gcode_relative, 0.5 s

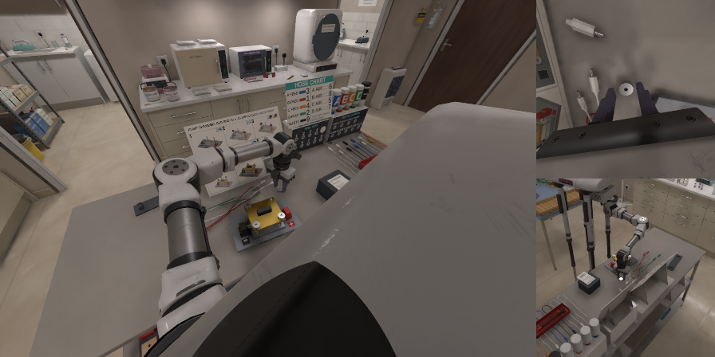R 589 -462 29, 0 0 -100, -99 -10 -1, 36. Base. Camera 230 -56 600, 53 -49 -69, -68 -73 0

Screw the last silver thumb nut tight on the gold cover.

G91 G1 X0.0 Y0.0 Z-11.3 A0.0 B0.0 C0.0 S18.1
